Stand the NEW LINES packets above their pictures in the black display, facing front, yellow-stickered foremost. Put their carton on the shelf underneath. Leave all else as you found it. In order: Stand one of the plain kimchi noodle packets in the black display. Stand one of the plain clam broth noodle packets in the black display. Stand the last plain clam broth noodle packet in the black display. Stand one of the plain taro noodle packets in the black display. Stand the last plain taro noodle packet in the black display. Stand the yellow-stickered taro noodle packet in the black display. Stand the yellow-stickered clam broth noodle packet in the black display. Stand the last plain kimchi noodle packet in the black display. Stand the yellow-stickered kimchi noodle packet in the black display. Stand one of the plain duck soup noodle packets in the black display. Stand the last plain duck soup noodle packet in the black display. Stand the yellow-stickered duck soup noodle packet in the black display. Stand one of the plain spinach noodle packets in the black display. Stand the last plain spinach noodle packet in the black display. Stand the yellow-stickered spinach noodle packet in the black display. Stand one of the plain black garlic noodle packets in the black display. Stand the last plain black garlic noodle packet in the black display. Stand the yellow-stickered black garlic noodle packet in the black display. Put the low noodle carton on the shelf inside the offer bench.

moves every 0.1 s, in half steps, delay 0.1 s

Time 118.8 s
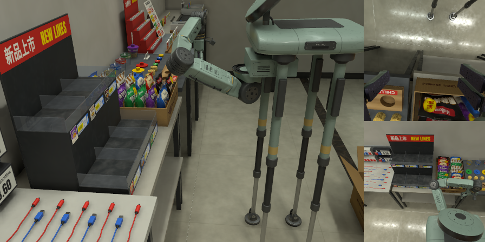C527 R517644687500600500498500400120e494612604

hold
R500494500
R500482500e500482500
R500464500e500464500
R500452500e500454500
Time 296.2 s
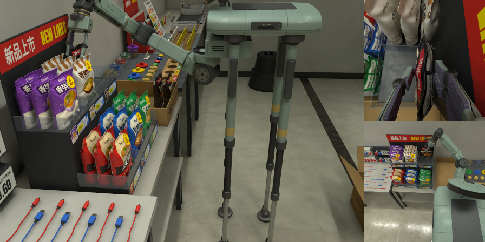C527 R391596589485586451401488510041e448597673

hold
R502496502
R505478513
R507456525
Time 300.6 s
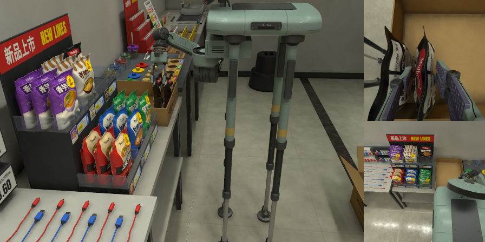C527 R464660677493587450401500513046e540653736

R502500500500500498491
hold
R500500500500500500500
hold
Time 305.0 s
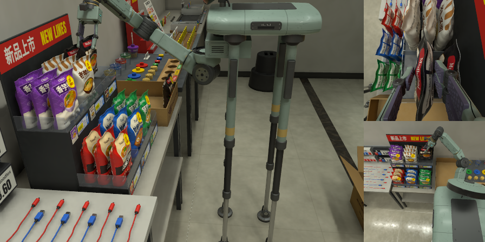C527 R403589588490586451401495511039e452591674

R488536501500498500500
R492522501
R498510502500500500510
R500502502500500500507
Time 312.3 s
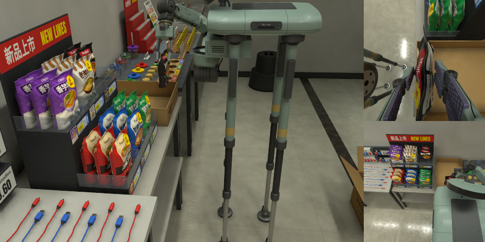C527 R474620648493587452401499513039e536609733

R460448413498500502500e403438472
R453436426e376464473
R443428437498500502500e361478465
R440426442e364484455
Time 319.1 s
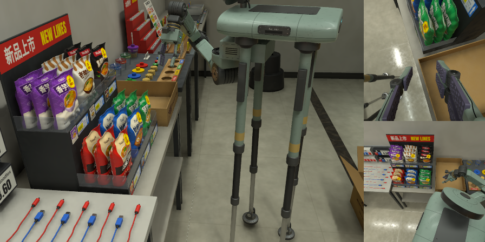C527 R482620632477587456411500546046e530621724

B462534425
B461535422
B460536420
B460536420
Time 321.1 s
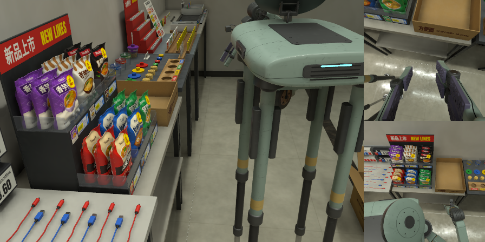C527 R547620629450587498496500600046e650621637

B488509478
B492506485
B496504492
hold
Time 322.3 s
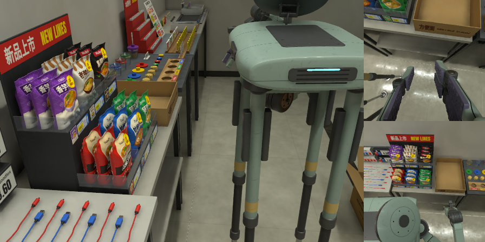C527 R548622628450586497495501600036e652623630

R451522522495464505500
R449522520495464505500
R449522520497464506500
R449522522497464506500
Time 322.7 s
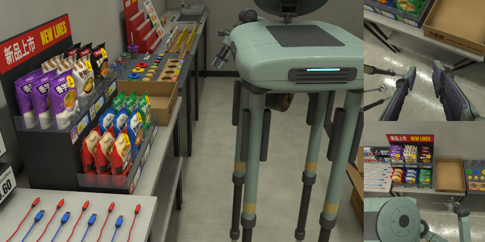C527 R537626632449584479468504595032e641630641

R449522522495464505500
R451524520495466505500
R451524520495464505500
R449522520497464506500
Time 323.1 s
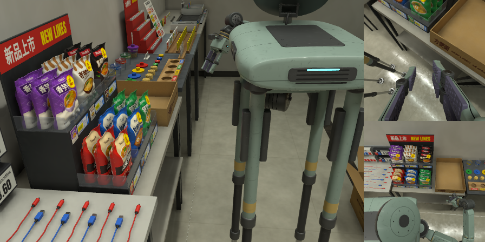C527 R525632638455580461441505580032e624638651

R449522522497464506500
R449522522495464505500
R449522520495464505500e436498516
R449524520495464505500e442480513
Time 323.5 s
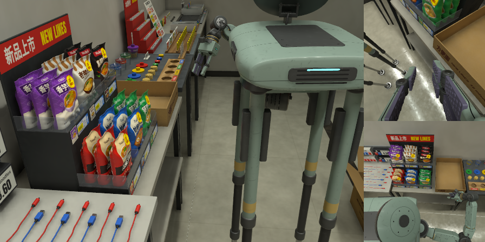C527 R514637642465577446420505560032e608640656

R451524520497466506500
R451526520497466506500
R447530522495464505500
R445540520495464505500
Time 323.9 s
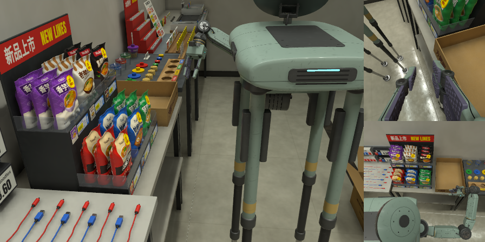C527 R504642646476574437408504540032e596639658

R443554519497466506500e444442497
R448562516497470506500e456430495
R462554514500480504500e454474494
R473546507500488502500e464510496
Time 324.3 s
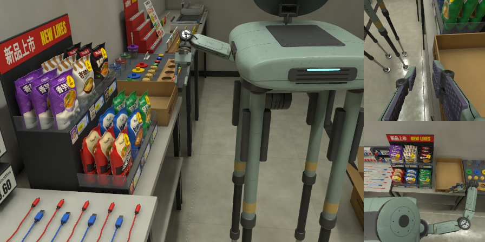C527 R493653650490571430401501516032e581632658

R487526505
hold
hold
R479502504
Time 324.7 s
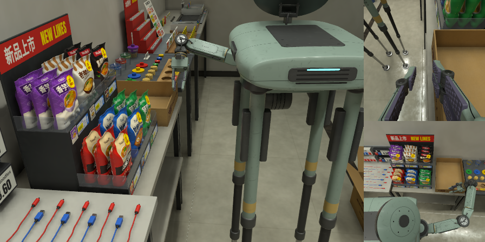C527 R490658651492571430401500512032e576633657

R459508507
R459524505
R471538505
R486550502500500502500
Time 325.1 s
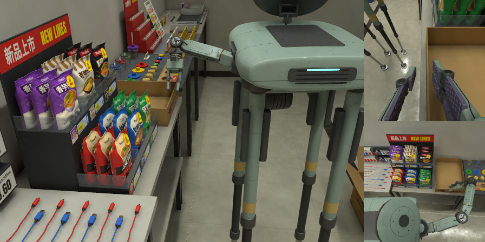C527 R483661652492571430401501512032e569634656

R496554500
R500548500
R500540502
R500526500
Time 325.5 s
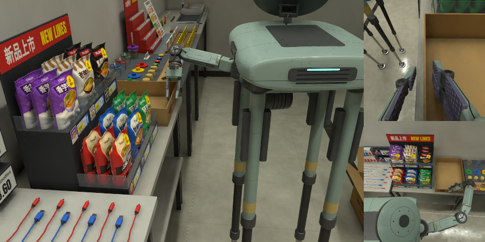C527 R482673652491570430401500512032e568641656

R500512500
hold
R500500500
R500500500500500500468
hold
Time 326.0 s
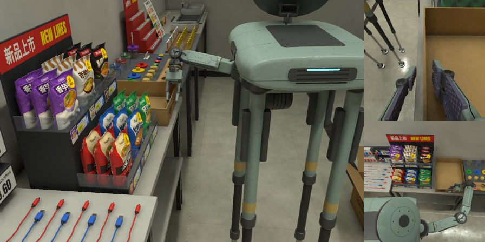C527 R482675652491571430401500512031e568641656

hold
R500500500
hold
hold
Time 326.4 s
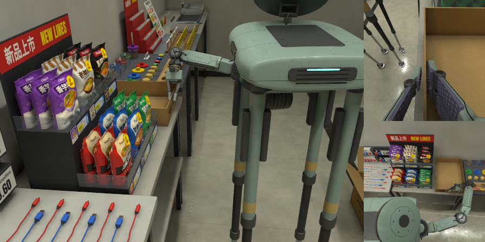C527 R482675652491571430401500512006e568641656

hold
hold
hold
hold
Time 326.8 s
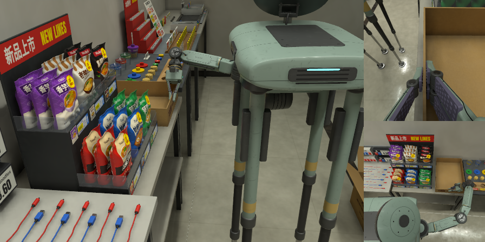C527 R482675652491571430401500512003e568641656

R514482498502500502500
R531468496
R553468494502500504500
R572478491
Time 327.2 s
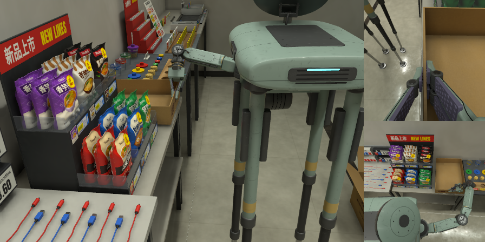C527 R487671652491571431401500513003e572640657

R592490489e600508508
R604496486498498504500e609512501
R609498485e614512494
R609498485e608510487
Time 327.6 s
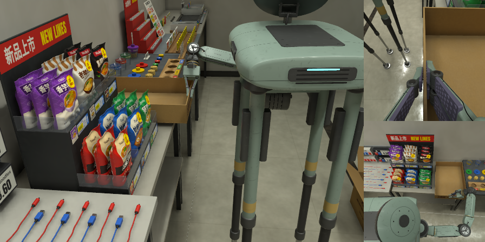C527 R507669649490571430401498513003e593641658

R613500483e613488479
R609498483e612482471
R609500485
R611498485
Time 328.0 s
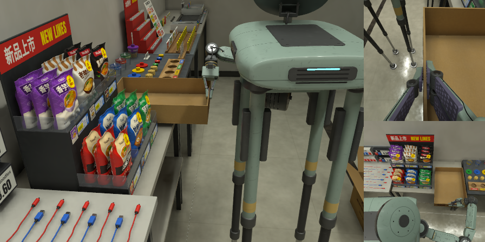C527 R534669644490571430401498512003e622640651

R611498485
R613498483e604434440
R609500485e596418435
R611498485e587434428
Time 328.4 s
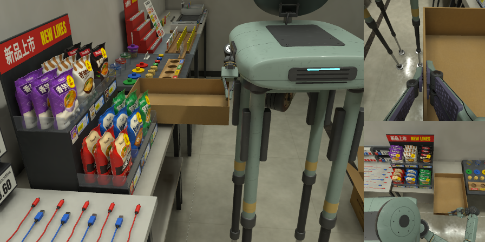C527 R555669641490571430401498512003e638636643

R611500485e578444425
R609500485e568442422
R611498485e560440417
R609498485e554464420
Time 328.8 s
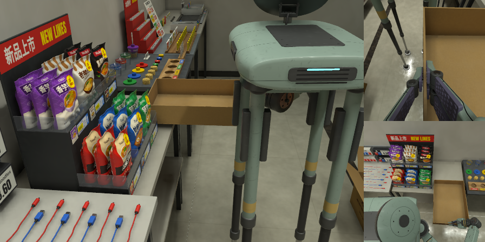C527 R579669637490571430401498512003e655622627

R611498483e548464417
R611500483e540462416
R611500485e536476422
R609504485e535500428
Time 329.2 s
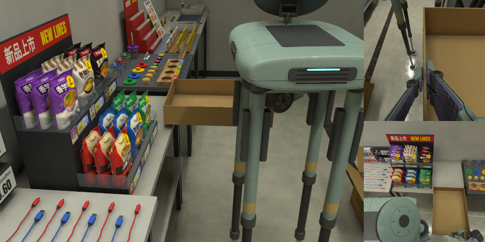C527 R603669633490571430401498512003e665613609

R605518484e526494435
R597538483e519490442
R570564484e516514464
R546590485e516538484
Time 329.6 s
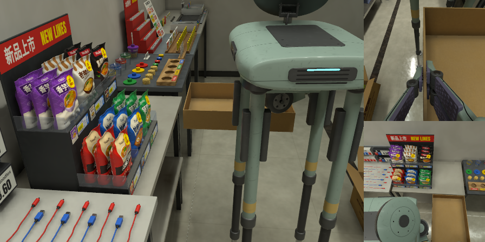C527 R625677629490571430401498512003e671613593

R520606488e508530503
R505610489e505532513
R499608490e507548513
R497608490
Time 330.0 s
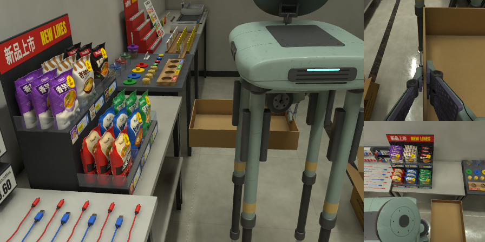C527 R628697626491570429401499512003e672618595

R497610490
R497608490
R499608490
R499606490
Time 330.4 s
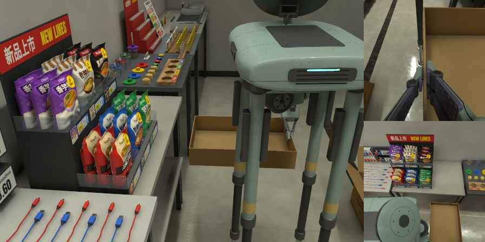C527 R628722624490570429401499512003e673633598

R497608490e496578503
R495608489e492582503
R481604490
R465594490
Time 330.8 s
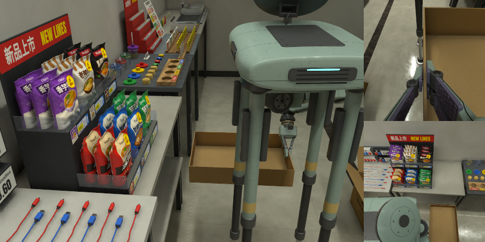C527 R627746622490570429401499512003e672649601

R440572493
R424546495
R428524497
R448506498
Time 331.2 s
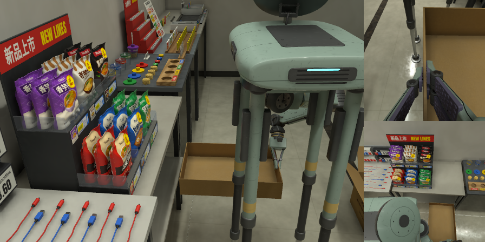C527 R613760620491571430401499512003e666662607

R470500498
R490498501
hold
hold
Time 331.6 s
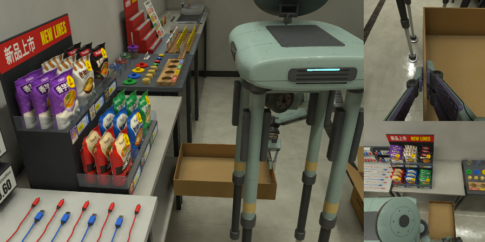C527 R608760620490571430401498512003e664664609

R478498501
R449498504
R423500507502500504500
R408500507501500506500e464534534
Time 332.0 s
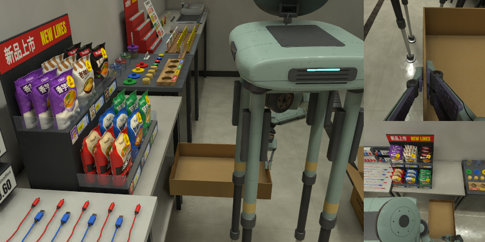C527 R601760621491571430401499512003e662665612

R398500508e455538539
R396498510e448534544
R396498510e444532544
R394498509e440534543
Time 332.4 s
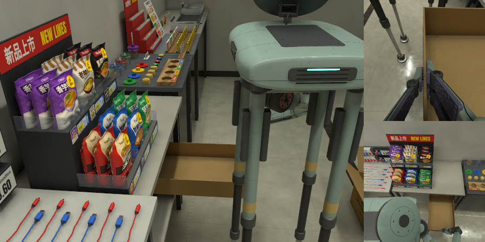C527 R579760623490571430401498512003e653672621

R398500508e437532541
R398500508e433530538
R394498507e427528538
R394500507e423526535
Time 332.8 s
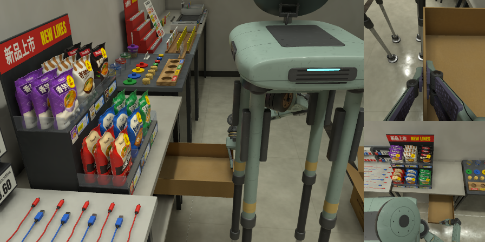C527 R556760625490571430401498512003e638678631

R394500509e420524533
R396500510e418522528
R398498510e416518524
R398498510
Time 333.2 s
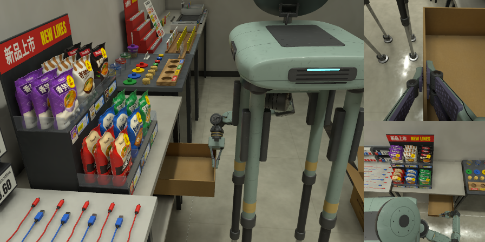C527 R533760627490571430401498512003e620683639

R396500510
R398500508
R394500509
R394500511
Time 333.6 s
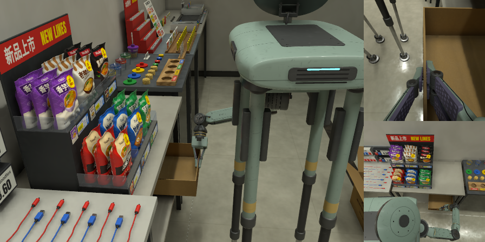C527 R511760629490571430401498512003e600685644

R396500512
R398500510
R410502509
R429508507
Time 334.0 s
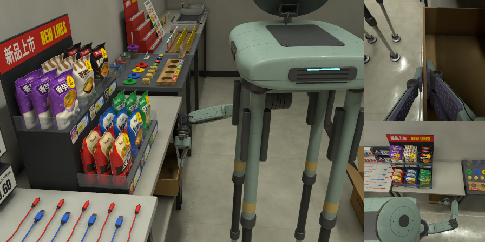C527 R488760631490571430401498512003e576684644

R451518508
R473528507500500502500
R489532505500500500500
R496532502
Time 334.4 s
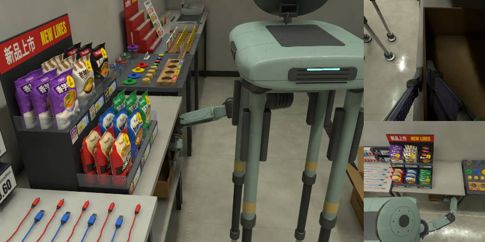C527 R479765632490570429401498512003e560684640

R498522504502500500500
R500510504500502498524
R502502502500502498500
hold
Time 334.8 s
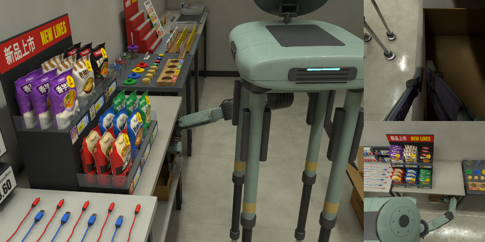C527 R479769632491571430401500512008e556686637

hold
hold
hold
hold
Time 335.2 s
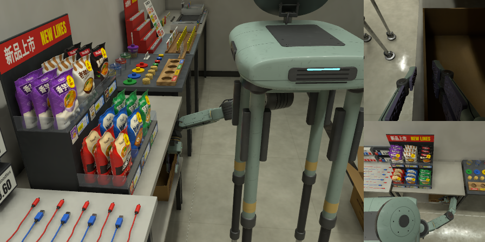C527 R479769632491571430401500513030e556686637

hold
R500478500492500501500
R500456498484500502500
R498440500479500504500
R502436498477498503500
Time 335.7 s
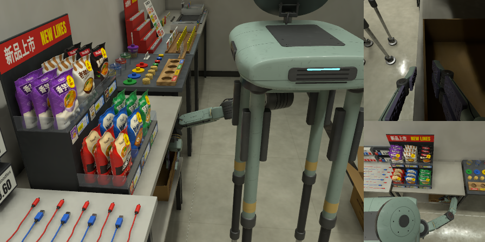C527 R479763632490565425401500513030e556685638

R519442496478498501500
R541456493482500500500
R569472492490500501500
R594488489496500502500
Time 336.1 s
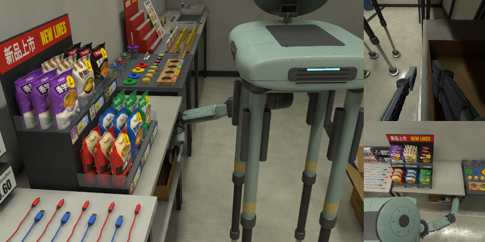C527 R485752631490554416401500512030e562684640

R608496487
R604498486
R600498490
R594498491
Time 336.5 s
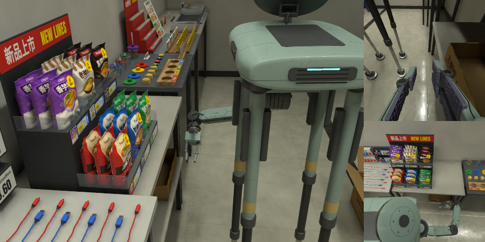C527 R510750628489553416401499513030e594689642

R576500491
R551500492
R529500497
hold
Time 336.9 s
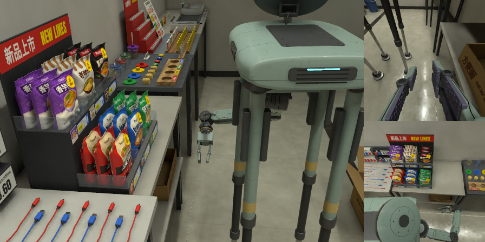C527 R521750626489553416401499513030e605690640

hold
hold
hold
hold
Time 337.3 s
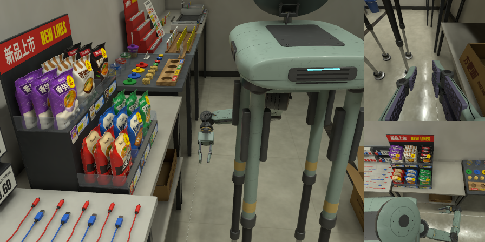C527 R522750627489553416401500512030e605690640

hold
hold
hold
hold
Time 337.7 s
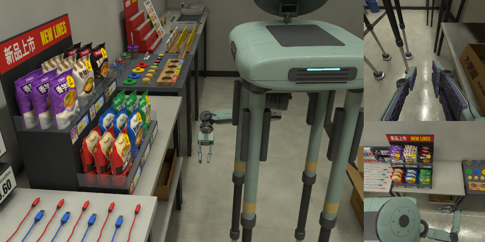C527 R522750627489553416401500512030e605689640

hold
hold
hold
hold
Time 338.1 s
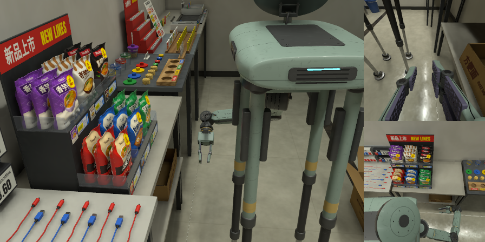C527 R522750627489553416401500512030e605689640

done
